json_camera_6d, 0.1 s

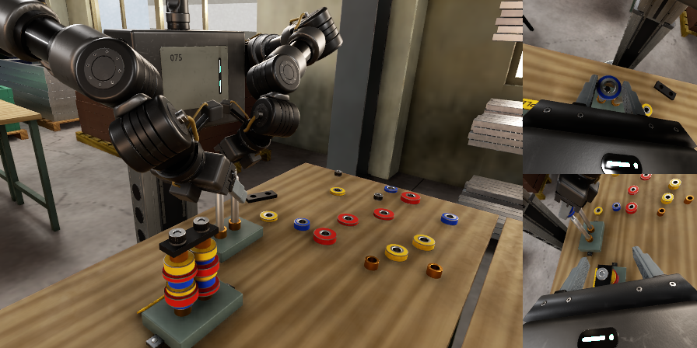R -74 29 621, 28 37 89, 92 16 -35, 78. L -98 -17 842, -60 44 67, 62 -28 73, 43. Base. Camera 518, 2 -93 -37
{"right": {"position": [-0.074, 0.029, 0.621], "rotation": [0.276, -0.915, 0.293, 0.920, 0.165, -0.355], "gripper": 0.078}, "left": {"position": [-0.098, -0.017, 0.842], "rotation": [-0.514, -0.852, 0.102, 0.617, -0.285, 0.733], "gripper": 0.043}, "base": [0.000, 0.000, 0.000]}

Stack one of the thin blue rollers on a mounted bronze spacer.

{"right": {"position": [-0.074, 0.029, 0.621], "rotation": [0.277, -0.915, 0.293, 0.920, 0.165, -0.355], "gripper": 0.078}, "left": {"position": [-0.099, -0.004, 0.847], "rotation": [-0.515, -0.851, 0.099, 0.617, -0.289, 0.732], "gripper": 0.033}, "base": [0.000, 0.000, 0.000]}
